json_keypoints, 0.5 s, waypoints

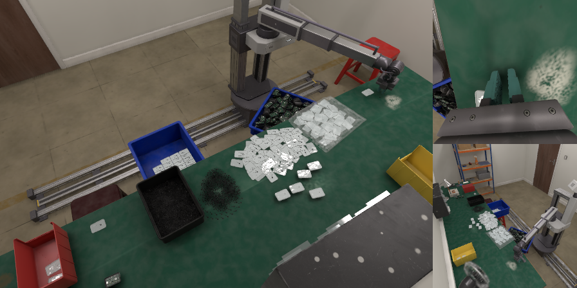R 813 295 772, -6 20 -98, 96 28 0, 15. Base. Camera 1360 -1136 1917, -51 27 -82, 50 87 -3
{"arm": {"points": [819.5, 270.9, 889.7, 796.2, 289.9, 772.3, 829.3, 299.6, 772.3]}, "base": [0.0, 0.0, 0.000]}

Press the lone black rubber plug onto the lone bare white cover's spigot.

{"arm": {"points": [845.0, 248.8, 889.7, 817.2, 260.4, 772.3, 846.2, 279.2, 772.3]}}
